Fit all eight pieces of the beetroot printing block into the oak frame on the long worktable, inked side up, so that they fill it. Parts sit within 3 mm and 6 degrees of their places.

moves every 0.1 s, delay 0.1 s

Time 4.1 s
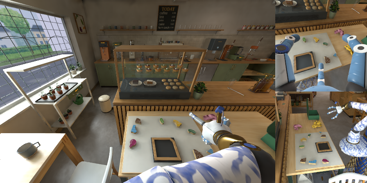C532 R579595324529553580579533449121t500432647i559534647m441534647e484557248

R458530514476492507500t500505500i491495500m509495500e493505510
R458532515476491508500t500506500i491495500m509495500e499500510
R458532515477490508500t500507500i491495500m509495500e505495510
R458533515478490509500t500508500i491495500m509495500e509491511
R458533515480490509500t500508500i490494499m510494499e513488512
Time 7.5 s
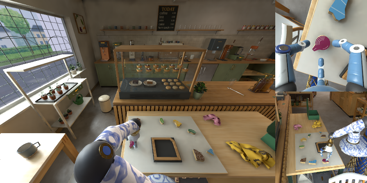C532 R490677352491598519599512488067t500459644i536521644m464521644e472571277

R501517506486492492500t500502498i498498497m502499497
R502520504492495495500t500502499i497498499m503498499
R501523501t500506499i492495498m508495498
R500516500t500503497i497498495m503498495
R500508500t500504493i498499494m502499494
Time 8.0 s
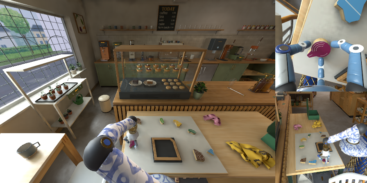C532 R491688354500600500600500497059t500462642i532519642m468519642e468584288

Ri500500494m500500494
R500500499500500500500
Rt500501500i498499500m501499500
Rt500503502i493496498m507496498
Rt500508499i487493494m512493494
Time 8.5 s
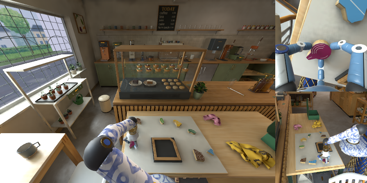C532 R491690354500600500600500497052t500466636i529517635m471517635e468585288

Rt500509498i487492493m513493493
Rt500509497i488493494
Ri489494495m511495495
hold
hold
R504485500500498500500t500509496
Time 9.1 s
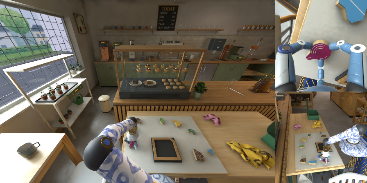C532 R491690354500600500600500497047t500467638i527515634m473515634e468585288

R510471498502496501500
R527471493508493503500
R544478489515489504500
R552488486518487503500
R557495485517486500500e536464501
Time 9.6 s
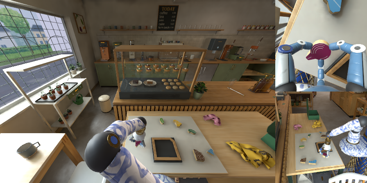C532 R504678351494599516599504511047t500467637i527515634m473515634e475571283

R558499485508486495500e527481511
R557500486497486491500e517495521
R557500488487485492500e512507534
R557500489480486495500m510495496e512516544
R551502490482488498500
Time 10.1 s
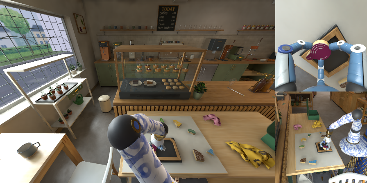C532 R532678344497598518594497535047t500467637i527515634m473515634e490562292

R543505491487491500500
R530509493493494500500
R518512496497496500500
R508509498
Rt500510496i489494496
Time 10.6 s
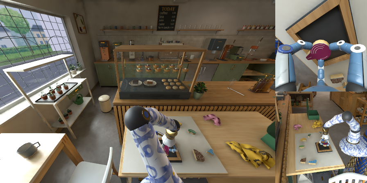C532 R552682339496600497586505550047t500467637i527515634m473515634e499568309

hold
hold
hold
R499502500
R499504500501501499500
R499505500
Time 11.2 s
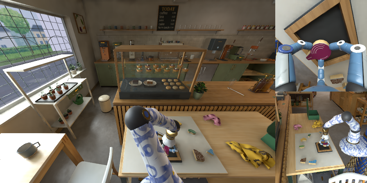C532 R552683339496600497587505550047t500468637i528515634m473515634e499569310

R499504500t500510495m509494497
R500504500501500500500
R500504499
R500504499
R500504499
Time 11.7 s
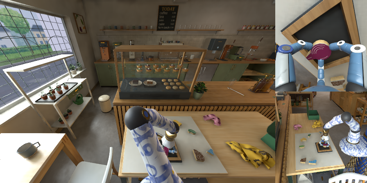C532 R552686339497600499587503549047t500468637i527516634m473515635e499570311

R500504499
hold
hold
R500500500
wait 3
R500498500t500506497i495496498m506497498
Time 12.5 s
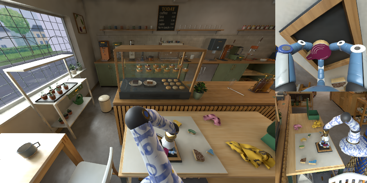C532 R552687338497600499587503549047t500468637i527516634m472515635e499571312

R500496500t500500501i499500500m501500500
Rt500499500i501500501m499500501
Rt500498502i501501502m499500502
Rt500499502i501501503m498501503
Rt500498503i501501503m499501503
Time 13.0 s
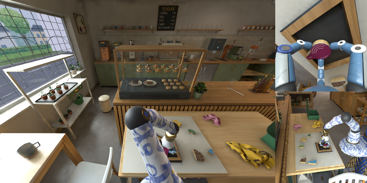C532 R552686338497600499587503549051t500466638i529517636m471516636e499570311

hold
hold
Rt500499499i501500500m499501500
R500499500i502500500
R500493500t500499499m498501500
R500487500t500497502i503502503m497502503
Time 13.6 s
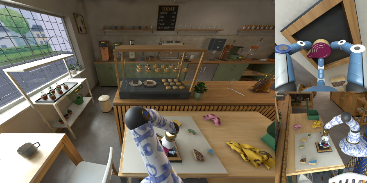C532 R552686338497600499587503549056t500464640i531518639m469518639e499570311

R500480499t500493507i507504508m493504508
R500477499
R500485500
hold
Rt500499500
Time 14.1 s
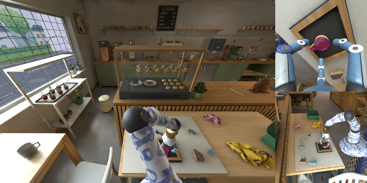C532 R552677338497600499587503549072t500457646i539522647m462522647e498565306

Rt500499500
hold
R502496501500499499500
R505488502502497497500e502492490
R509477505504494495500e504484481
R515465506506491493500e506478473
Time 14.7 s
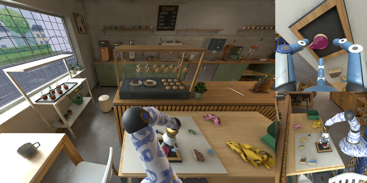C532 R553675339499600500586501551073t500456646i538522647m462522647e498564303

R520455506507488491500e510473465
R527449504508487490500e516470459
R534447502508486489500e525469455
R540451498508486489500e535470454
R547460495507486490500e545474456
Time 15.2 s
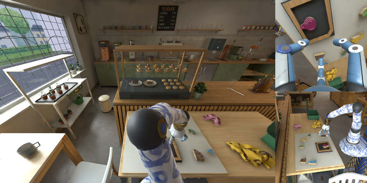C532 R566650341513598515571480567073t500456646i538522647m462522647e506548283

R552473491505486490500e555479461
R555490489503486491500e562486470
R553509488500486493500e566493481
R548526488497486495500e566501493
R542539489494485495500e564508503
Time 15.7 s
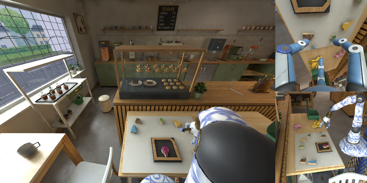C532 R593640337521594528546465581073t500456646i538522647m462522647e538539265

R533547490493485496500e556513511
R524551490492485497500e548516518
R517548489491486497500
R511541489492488497500
R506532491494490498500
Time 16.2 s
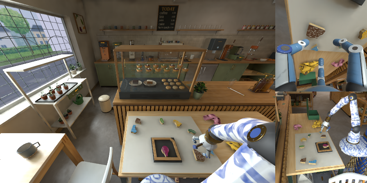C532 R609665331519596521519475595073t500456646i538522647m462522647e568546270

R502521494496494499500
R501510497498497499500
hold
hold
R500500500
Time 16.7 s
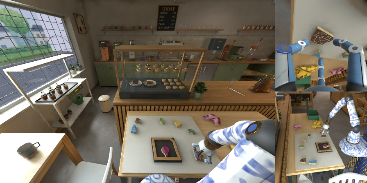C532 R611675328518597517508481598073t500456646i538522647m462522647e574549275

hold
R499504500497501503500
R499510500493501508500
R499515500490501512500
R498517500489502513500
R497518500491502510500t500502500i498499500m502499500
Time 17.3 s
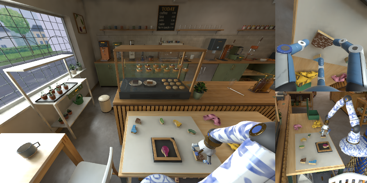C532 R610679328508599508511491599073t500456646i538522647m462522647e581554277

R498521500t500507499i492495499m508495499
R500518500t500505495i496498495m504498495
R500510500t500503499i496498499m504498499
R500504500t500505500i493496499m508496499
Rt500512497i485491495m515491495
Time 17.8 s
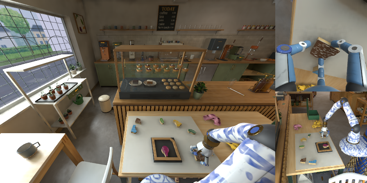C532 R609688327499600500513500599061t500461643i533519644m467519644e589561281

Rt500512495i485492493m515492493
Rt500505497i490496495m510496495
Rt500505498i487495495m513496495
hold
Ri487496496
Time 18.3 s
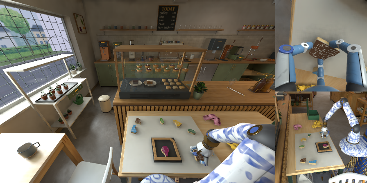C532 R609689328499600500513500599050t500468642i530515643m470515643e589562282

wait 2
R498487500500496500500
R496475500501491499500
R489476500505485494500
R482482501509480489500
R478486501510478487500
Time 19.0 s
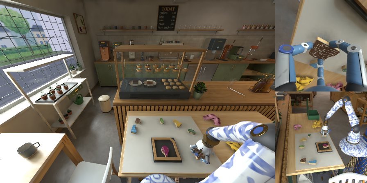C532 R606680328506600506496494600050t500468642i530515643m470515643e583556278

R477489501509477487500
R475492501506475489500
R473494502502473492500
R473496502498473494500
R474498502495473496500
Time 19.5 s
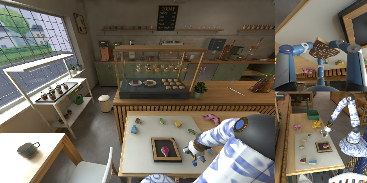C532 R593675329518596523448489585050t500468642i530515643m470515643e565546276

R475499503493473498500
R474500502492472499500m513497496
R474500503491473500500
R475500503490474502500e520507498
R475501503488474504500e526510501
